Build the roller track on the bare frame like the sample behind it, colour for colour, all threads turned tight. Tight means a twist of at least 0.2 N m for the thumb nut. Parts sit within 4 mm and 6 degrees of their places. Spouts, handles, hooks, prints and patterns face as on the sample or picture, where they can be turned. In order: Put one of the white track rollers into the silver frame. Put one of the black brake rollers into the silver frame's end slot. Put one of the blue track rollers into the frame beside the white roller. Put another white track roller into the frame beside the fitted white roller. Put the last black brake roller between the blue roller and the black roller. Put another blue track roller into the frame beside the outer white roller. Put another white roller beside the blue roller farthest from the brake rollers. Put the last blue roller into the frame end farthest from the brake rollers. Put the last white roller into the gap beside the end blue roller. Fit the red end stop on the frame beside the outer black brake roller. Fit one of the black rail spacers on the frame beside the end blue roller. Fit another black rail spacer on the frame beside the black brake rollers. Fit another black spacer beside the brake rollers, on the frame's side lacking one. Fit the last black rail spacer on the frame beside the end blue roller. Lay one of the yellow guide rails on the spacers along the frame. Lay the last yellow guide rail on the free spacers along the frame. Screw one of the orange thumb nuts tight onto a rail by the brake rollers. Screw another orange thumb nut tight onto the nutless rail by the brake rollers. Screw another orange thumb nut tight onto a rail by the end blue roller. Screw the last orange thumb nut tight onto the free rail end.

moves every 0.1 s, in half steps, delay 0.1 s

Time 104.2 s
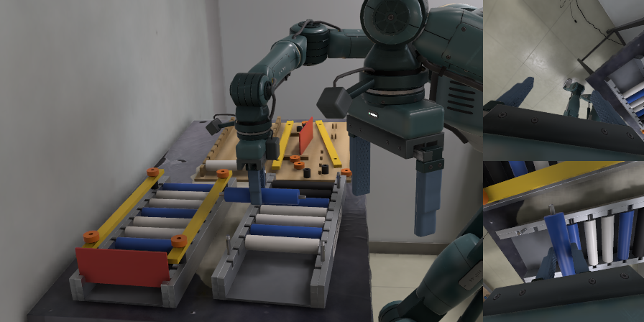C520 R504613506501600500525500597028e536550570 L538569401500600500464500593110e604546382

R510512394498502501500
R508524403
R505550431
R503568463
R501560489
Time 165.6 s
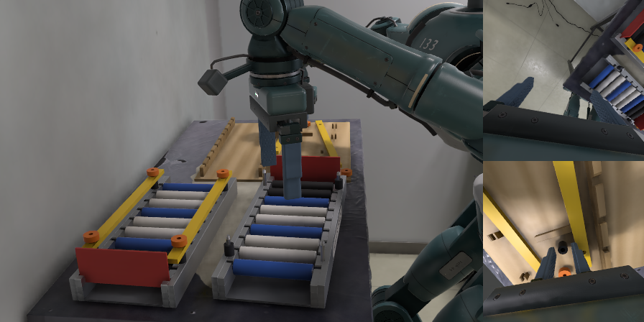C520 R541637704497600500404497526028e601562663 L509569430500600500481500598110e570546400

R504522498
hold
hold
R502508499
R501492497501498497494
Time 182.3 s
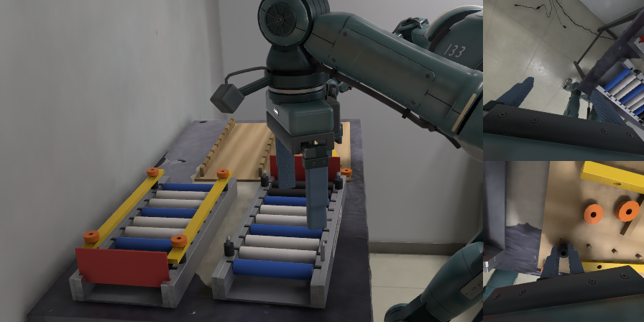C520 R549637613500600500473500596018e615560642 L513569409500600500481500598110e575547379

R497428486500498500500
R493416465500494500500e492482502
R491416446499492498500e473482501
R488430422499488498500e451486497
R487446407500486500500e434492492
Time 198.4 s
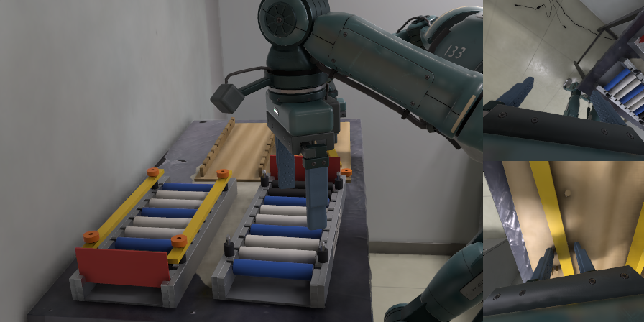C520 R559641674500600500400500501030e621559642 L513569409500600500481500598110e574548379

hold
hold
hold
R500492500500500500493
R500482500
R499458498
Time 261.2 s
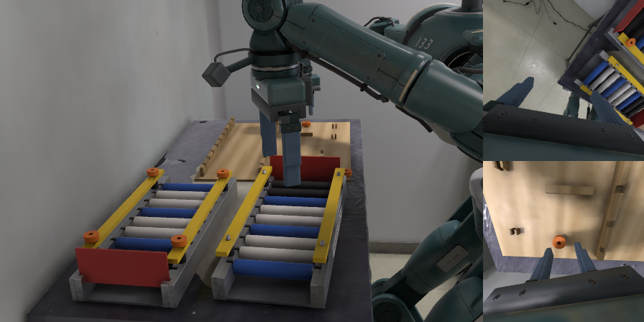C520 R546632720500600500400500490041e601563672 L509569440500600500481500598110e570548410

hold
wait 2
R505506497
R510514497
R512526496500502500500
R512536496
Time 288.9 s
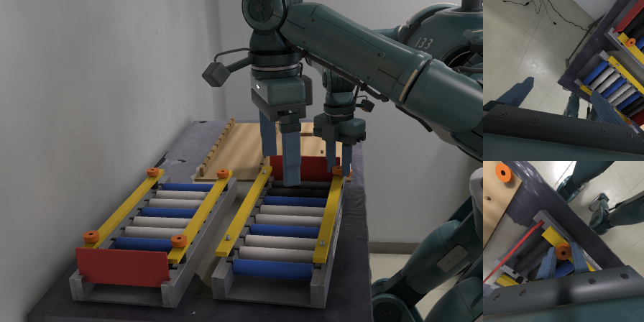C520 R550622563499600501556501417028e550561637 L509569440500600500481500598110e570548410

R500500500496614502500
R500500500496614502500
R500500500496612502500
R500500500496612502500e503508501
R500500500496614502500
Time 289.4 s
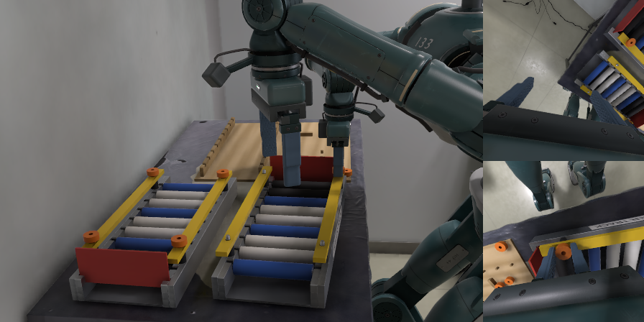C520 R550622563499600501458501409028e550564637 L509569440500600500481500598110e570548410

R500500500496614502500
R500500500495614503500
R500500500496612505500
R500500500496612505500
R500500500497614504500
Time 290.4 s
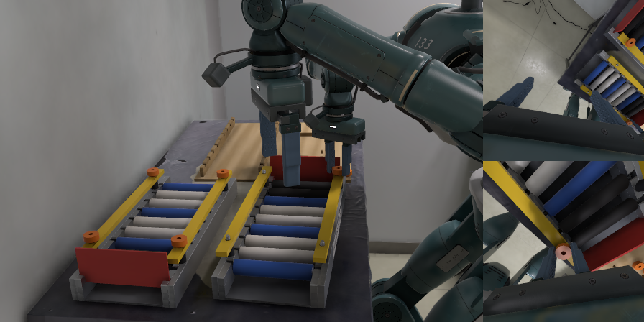C520 R550622563500600500438500578028e552572638 L509569440500600500481500598110e570548410

R502500499499614503500
R502498499499612503500
R502498499499612503500
R502498499498614501500e503512496
R502498499498614501500
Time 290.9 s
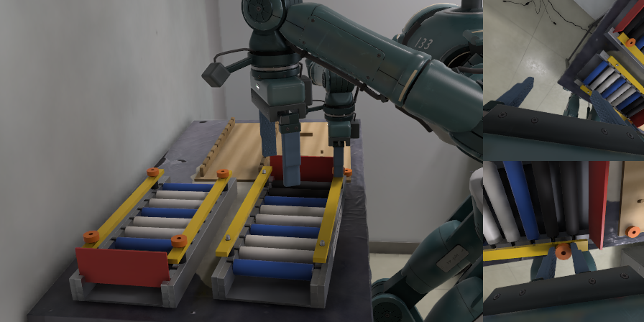C520 R550622563499600500534500594028e553577637 L509569440500600500481500598110e570548410

R502498499498612501500
R502498499498610501500
R502498499496604502500
R502498499496590502500
R501498497496556502500
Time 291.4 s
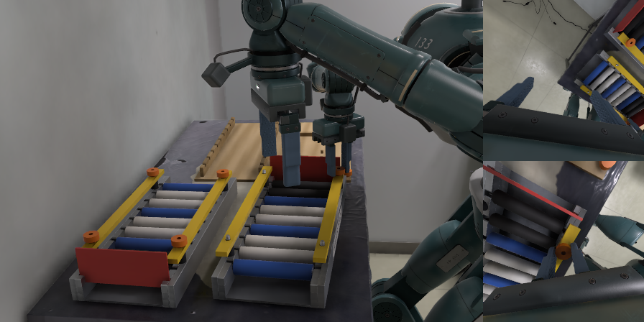C520 R550622563500600501596500528028e554581636 L509569440500600500481500598110e570548410

hold
hold
hold
R502498499499464503510
R502498499499426503507
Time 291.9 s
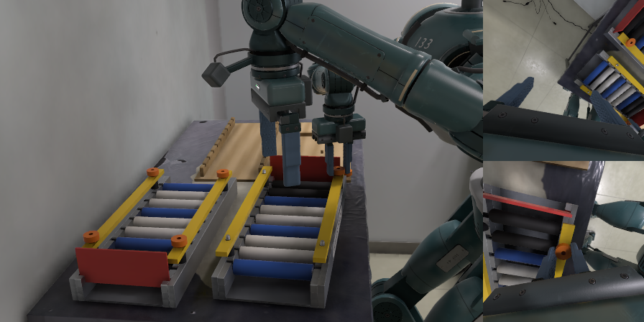C520 R550622563499600501596500527033e554582636 L509569440500600500481500598110e570548410

R500500500498400501500
R498500501500392500500e496474509
R500500500502388499500
R499500498503386501500
R499500498500386500500
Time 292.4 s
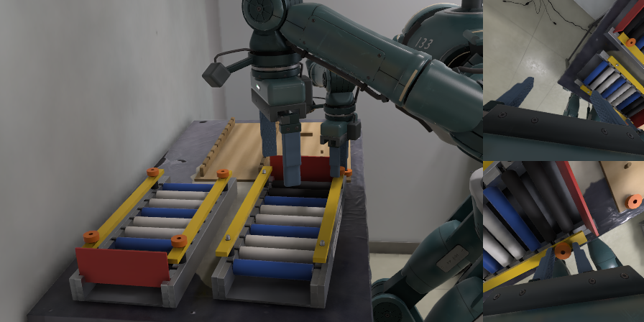C520 R550622563498600500533500594035e552576637 L509569440500600500481500598110e570548410

R500500500500388500500
R501500502502388499500
R500500500502388499500
R500500500502386499500
R500500500501386502500
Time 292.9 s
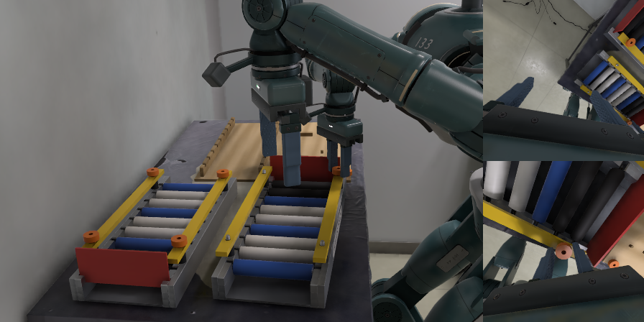C520 R550622563499600500430499571035e552572638 L509569440500600500481500598110e570548410

R500500500500388500500
R500500500502388499500
R498500501503388501500e496476500
R500500500502386499500
R500498500502386499500
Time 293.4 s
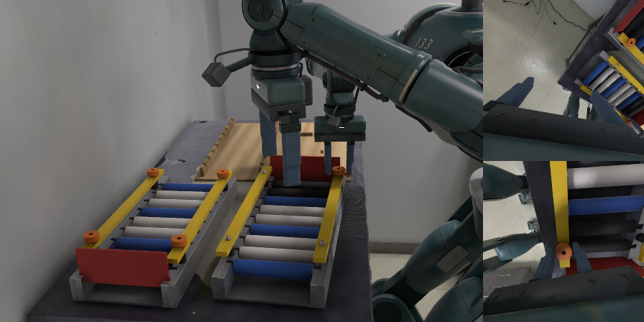C520 R550622563499600500403499478035e551567638 L509569440500600500481500598110e570548410

R500500500502386499500
R500500500502388499500
R500500500502388499500
R500500500500388500500
R500500500500386500500
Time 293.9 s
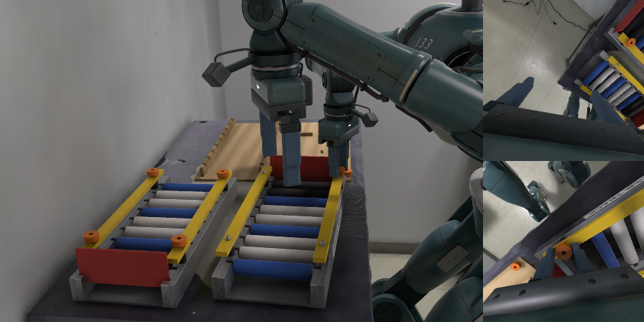C520 R550622563499600500467499405035e550564638 L509569440500600500481500598110e570548410

R500500500503386501500
R500500500503386501500
R500500500502388499500
R500500500502388499500
R500500500502388499500
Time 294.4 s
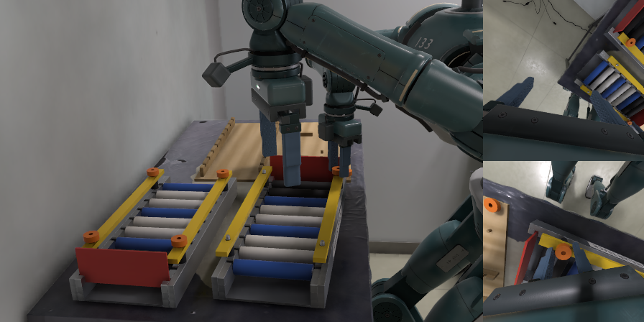C520 R550622563498600500555501417035e550561638 L509569440500600500481500598110e570548410

R500500500502388499500e497482495
R500500500503396501500
R500500500501410502500
R500500500500444500500
R498500501500484500486
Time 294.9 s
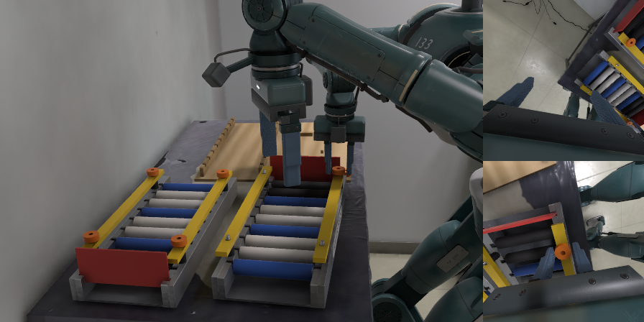C520 R550622563498600500599502485035e550558637 L509569440500600500481500598110e570548410

R500500500500534500500
R500500500500572500500
R500500500497596499500
R500500500497608499500
R500500500498612501492
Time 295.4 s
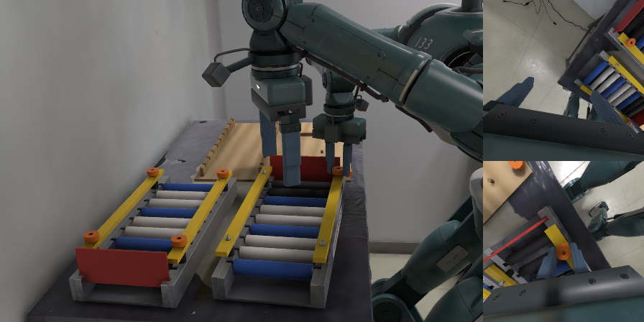C520 R550622563498600500571501429027e550561638 L509569440500600500481500598110e570548410

R500500500498612501500e501508502
R500500500498614501500
R500500500497614499500
R500500500497614499500
R500500500496614502500
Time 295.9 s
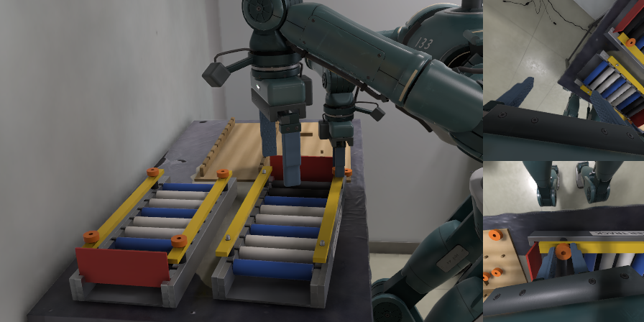C520 R550622563499600501477500403027e550564637 L509569440500600500481500598110e570548410

R500500500496612502500
R500500500496612502500e504508503
R500500500496614502500
R500500500496614502500
R500500500497612504500
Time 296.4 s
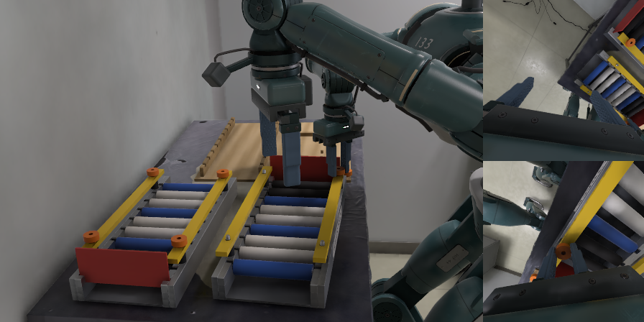C520 R550622563499600500402499479026e551567638 L509569440500600500481500598110e570548410

R500500500499612503500
R500500500499614503500
R500500500499614503500
R500500500499612503500e502512499
R500500500499612503500
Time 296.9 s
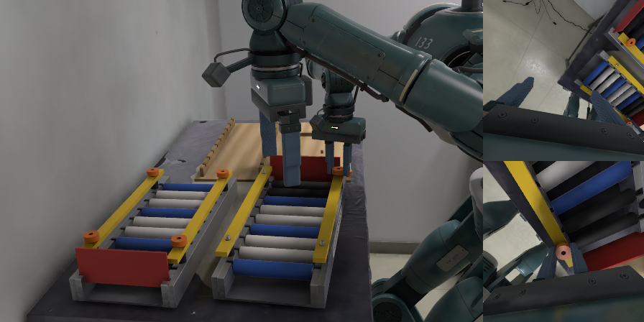C520 R550622563499600500423499564026e552571638 L509569440500600500481500598110e570548410

R502500499499614503500
R502500499498614501500
R502500499498612501500
R502500499498614501500e503512501
R502500499496614502500
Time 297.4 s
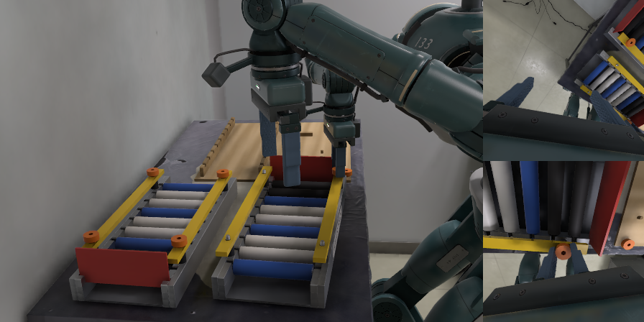C520 R550622563499600501515499599026e552576637 L509569440500600500481500598110e570548410

R502500499496612502500
R502500499496612502500
R502500499496612502500
R502500499496604502500
R502500499496590502500
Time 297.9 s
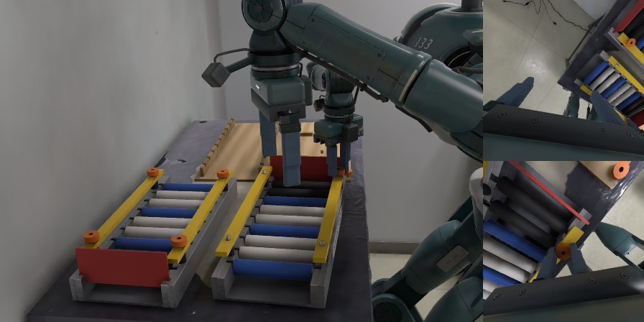C520 R550622563499600501591500542026e553581636 L509569440500600500481500598110e570548410

R502500499496556502500
hold
hold
R502500499499500503500
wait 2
R500500500500500500500
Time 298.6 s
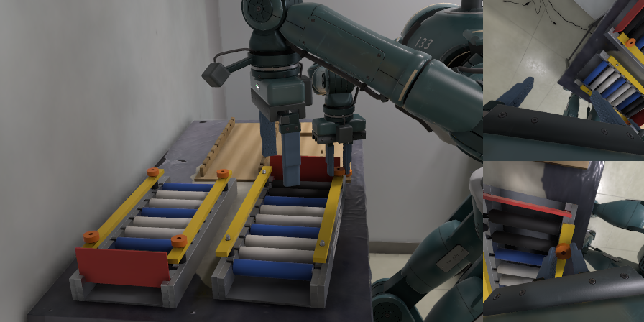C520 R550622563499600500598501517026e554582636 L509569440500600500481500598110e570548410

hold
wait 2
R502500499499462503510
R502500499501424502509
R502500499501400502500
R502500499501390502500
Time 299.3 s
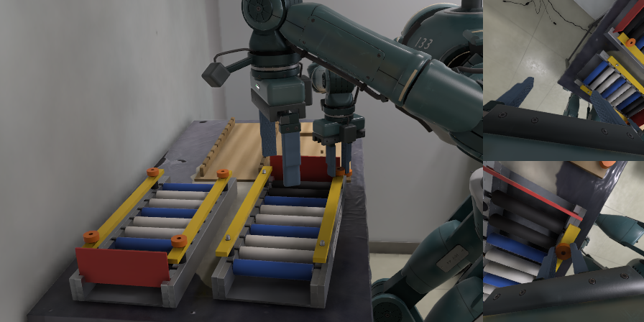C520 R550622563499600500582501557026e554580637 L509569440500600500481500598110e570548410

R502500499502386499500
R502500499503386501500
R500500500501386502500
R498500501501386502500
R498500501502386499500
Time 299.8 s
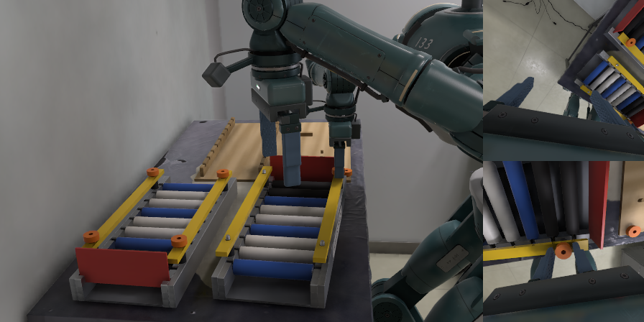C520 R550622563498600500494500600035e553575638 L509569440500600500481500598110e570548410

R500498500502386499500
R500500500502388499500
R500500500502388499500
R500500500502388499500
R500500500500386500500e497476504
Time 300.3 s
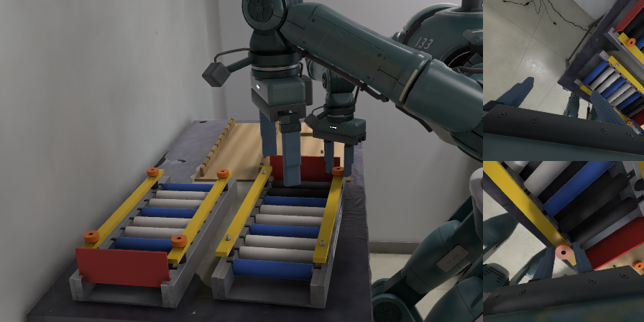C520 R550622563499600500412499547035e551571638 L509569440500600500481500598110e570548410

R500500500500386500500
R500500500503386501500
R500500500503388501500
R500500500502388499500
R500500500502386499500
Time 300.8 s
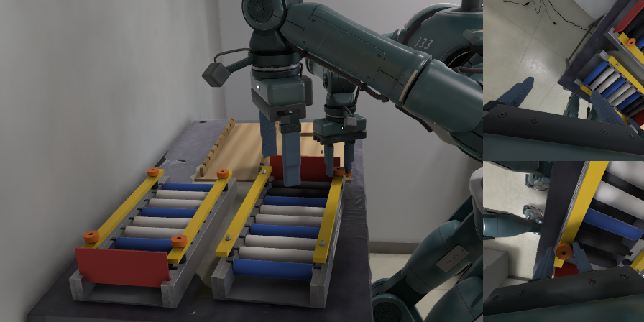C520 R550622563498600500414499450035e551566638 L509569440500600500481500598110e570548410

R500500500502386499500
R500500500502386499500
R500500500502388499500
R500500500502388499500
R500500500502388499500
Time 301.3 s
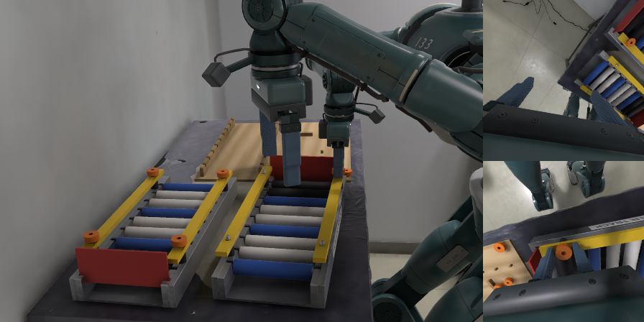C520 R550622563498600500497500400035e550563638 L509569440500600500481500598110e570548410

R500500500502386499500
R500500500502386499500
R500500500502386499500
R498500501500388500500e500482500
R498500501500396500500
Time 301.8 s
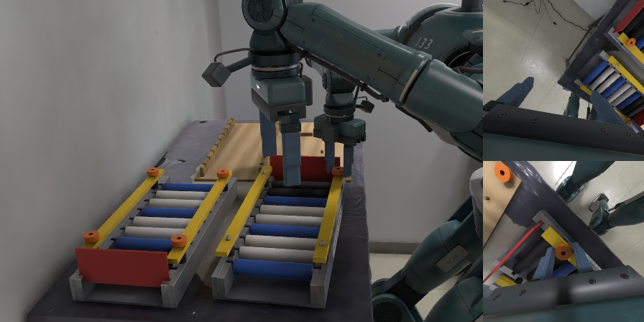C520 R550622563499600500584501446035e550560638 L509569440500600500481500598110e570548410

R500498500503410501500
R502500499503446501500
R500500500500486500486
R500500500498532501500
R500500500498570501500
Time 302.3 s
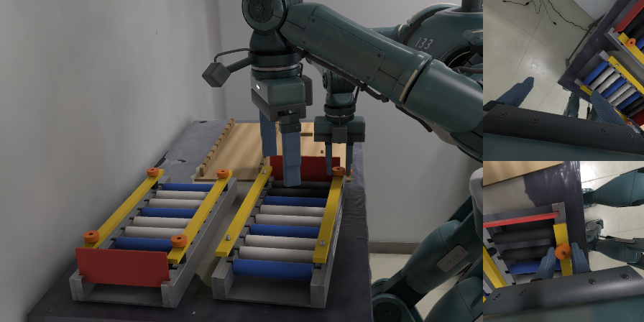C520 R550622563498600500597502476028e550559637 L509569440500600500481500598110e570548410

R500500500498596501500
R500500500498610501500
R500500500497612499500
R500500500497614499490
R500500500498614501500e501508502
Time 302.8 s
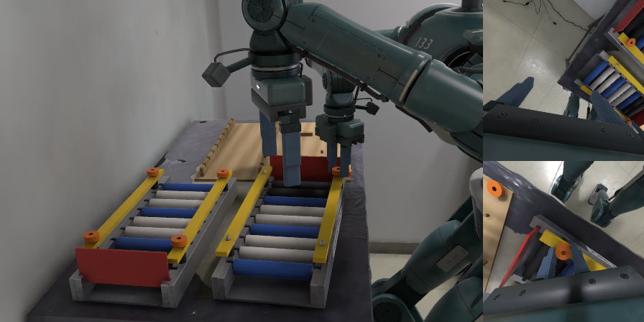C520 R550622563499600501537501407028e550562637 L509569440500600500481500598110e570548410

R500500500496614502500
R500500500496612502500
R500500500496612502500
R500500500496614502500
R500500500495614503500
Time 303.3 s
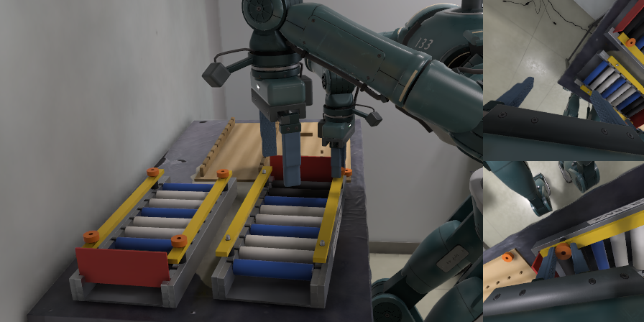C520 R550622563499600501440501420028e550565637 L509569440500600500481500598110e570548410

R500500500495614503500e507508508
R500500500497614504500
R500500500497612504500
R500500500497608504500
R500500500500496500500
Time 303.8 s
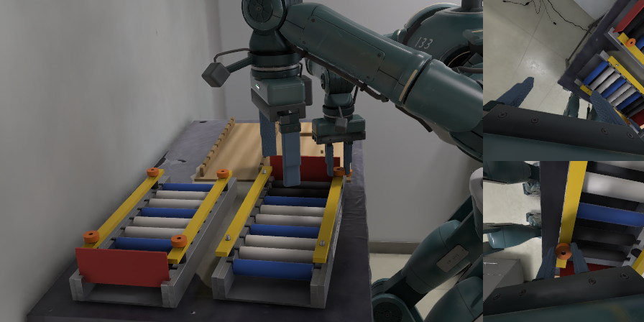C520 R550623563500600500400500506028e551569638 L509569440500600500481500598110e570548410

hold
hold
hold
hold
R500500500500508500500
R500500500500518500500
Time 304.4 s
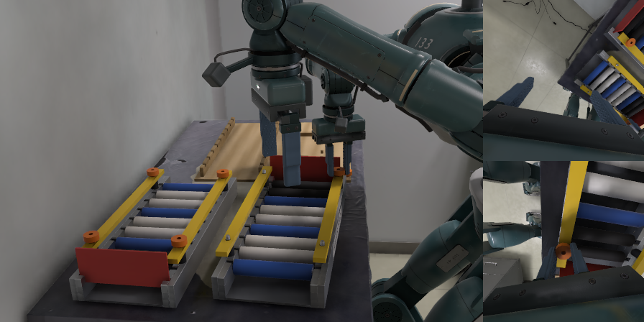C520 R550623563500600501401500487026e551568638 L509569440500600500481500598110e570548410

R500500500500520500500
hold
hold
R500500500500506500511
hold
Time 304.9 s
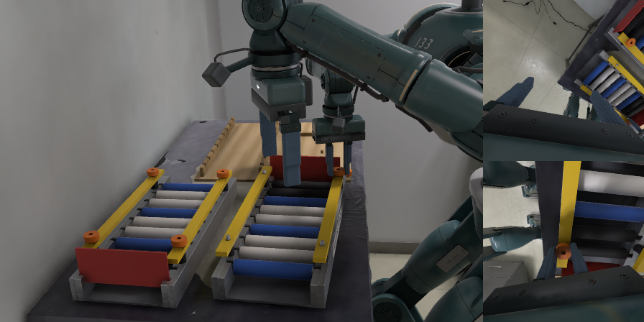C520 R550623563500600501400500494031e551568638 L509569440500600500481500598110e570548410

hold
hold
R500498500
R500492500
R500484500
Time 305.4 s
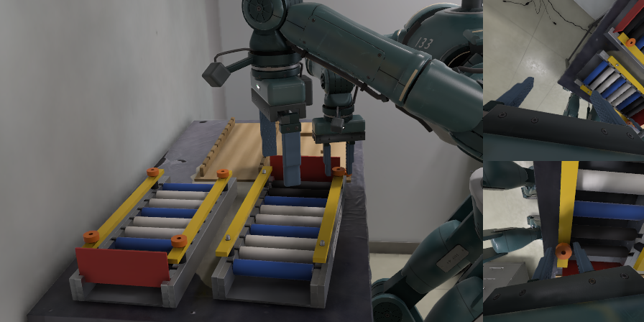C520 R550621563500600501400500496037e551568638 L509569440500600500481500598110e570548410

R500472500
R502464499
R500466500
R500478500
R500490500
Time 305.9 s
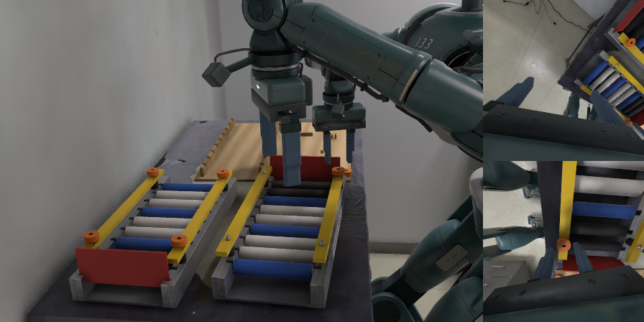C520 R550614563500600501400500496037e550564638 L509569440500600500481500598110e570548410

hold
hold
hold
B500502500
B498507500
B496514500
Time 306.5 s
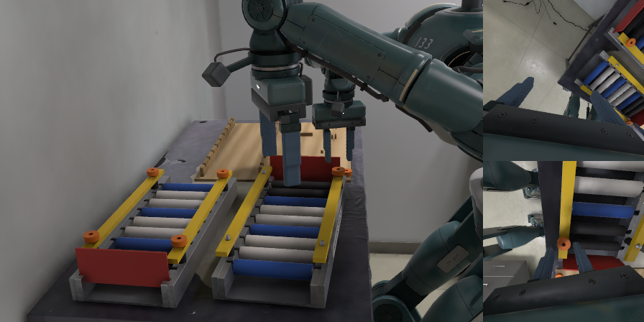C520 R550614562500600500400500496037e550564636 L509569439500600500481500598110e570548409

B495521500
B494528500
B493532500
B492534500
B491533500
